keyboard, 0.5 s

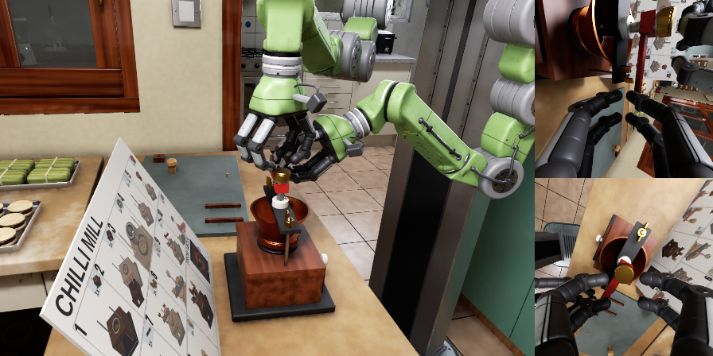R 26 248 598, 0 100 0, -75 0 -66, 37, tips 19 -26 130, 18 27 131, -18 26 130, -18 -26 131. L 46 293 699, -84 50 -21, -48 -87 -12, 4, tips 18 10 147, 18 -10 147, -18 -10 147, -18 10 147. Base. Camera 490, 2 42 91, 100 -5 0

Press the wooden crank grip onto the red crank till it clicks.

R> r13 x1
